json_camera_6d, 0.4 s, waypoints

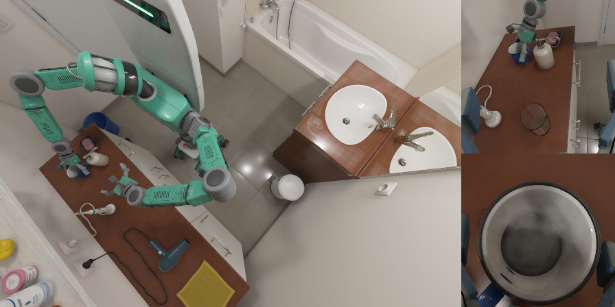R -991 122 1068, -12 79 60, -98 -19 6, 116. L -543 111 759, -84 -31 44, 44 -86 24, 116. Base. Camera 1994, -2 -22 -98
{"right": {"position": [-0.991, 0.122, 1.068], "rotation": [-0.163, 0.579, -0.799, -0.980, -0.191, 0.061], "gripper": 0.116}, "left": {"position": [-0.543, 0.111, 0.759], "rotation": [-0.306, -0.403, -0.863, 0.444, -0.862, 0.245], "gripper": 0.116}, "base": [0.000, 0.000, 0.000]}

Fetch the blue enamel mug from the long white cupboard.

{"right": {"position": [-0.991, 0.122, 1.067], "rotation": [-0.162, 0.579, -0.799, -0.980, -0.191, 0.061], "gripper": 0.116}, "left": {"position": [-0.543, 0.111, 0.759], "rotation": [-0.306, -0.403, -0.863, 0.443, -0.862, 0.246], "gripper": 0.116}, "base": [0.000, 0.000, 0.000]}
